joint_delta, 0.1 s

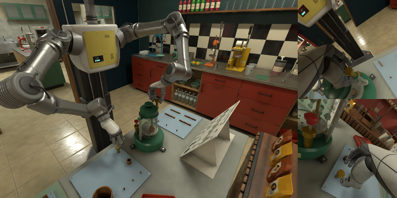R joints 61 52 -125 124 -6 -71 130, 449 -191 96, 0 0 -100, 100 0 0, 42, tips 14 21 134, 26 80 135, 7 79 135, -11 43 72. L joints 100 33 -126 80 -29 72 39, 522 77 284, 0 1 -100, 99 13 1, 32, tips 15 -26 134, 26 -74 136, 7 -75 135, -11 -43 71. Torso joints 888. Base. Camera 980 -506 700, -59 65 -48, 74 67 0

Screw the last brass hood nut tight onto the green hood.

R498499501498498502500495t500501500i500498500m500499500r501500500 L483574502569571364649499t499501500i500500500m500500500 B500500500
